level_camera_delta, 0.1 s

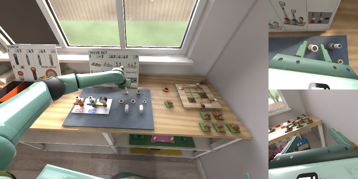R 553 564 -7, 37 7 93, 93 3 -37, 110. L -64 501 525, 15 85 50, 96 0 -29, 43. Camera 594, 0 71 70, 100 0 0

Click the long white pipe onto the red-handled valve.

R500500500 L500499500500500499465
